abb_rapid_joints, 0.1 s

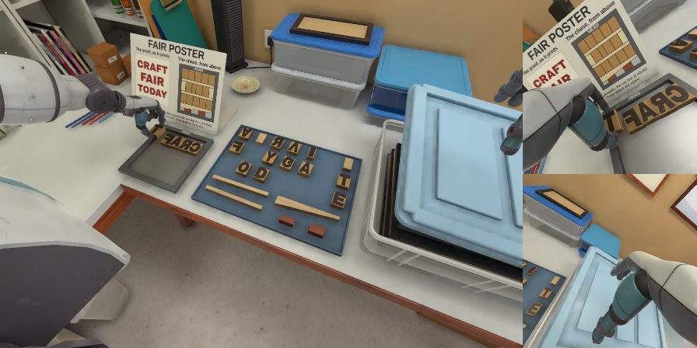R joints 92 49 -54 124 58 -99 60, 652 -168 1199, 0 0 -100, 100 0 0, 119, tips 21 -14 152, 30 130 154, 6 130 155. L joints 69 93 -82 93 76 -20 20, 555 718 850, 2 0 -100, -99 -13 -2, 28, tips 21 -25 153, 22 -91 154, 9 -55 79. Torso joints 504. Camera 164 37 1465, 52 30 -80, 50 -87 0
T_ROB_R: MoveAbsJ [91.9,49.4,-53.5,123.7,57.7,-99.4,60.4], vmax, fine, tool0;
T_ROB_R: g_MoveTo 119.0;
T_ROB_R: Set_thumb [21.3,-13.6,151.9];
T_ROB_R: Set_index [29.9,129.6,153.6];
T_ROB_R: Set_middle [5.8,130.3,154.5];
T_ROB_L: MoveAbsJ [68.8,93.0,-82.0,93.3,75.7,-19.6,20.3], vmax, fine, tool0;
T_ROB_L: g_MoveTo 28.1;
T_ROB_L: Set_thumb [21.3,-24.5,153.0];
T_ROB_L: Set_index [22.3,-90.5,154.4];
T_ROB_L: Set_middle [8.8,-55.5,78.5];
Set_torso [504.1];

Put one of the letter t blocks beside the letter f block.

T_ROB_R: Set_thumb [21.2,-13.5,151.9];
T_ROB_R: Set_index [30.0,129.5,153.6];
T_ROB_R: Set_middle [5.7,130.2,154.5];
T_ROB_L: MoveAbsJ [68.8,92.9,-82.0,93.3,75.1,-19.7,20.6], vmax, fine, tool0;
T_ROB_L: g_MoveTo 12.9;
T_ROB_L: Set_thumb [22.3,-36.4,151.2];
T_ROB_L: Set_index [23.8,-79.0,152.5];
T_ROB_L: Set_middle [8.8,-55.5,78.4];
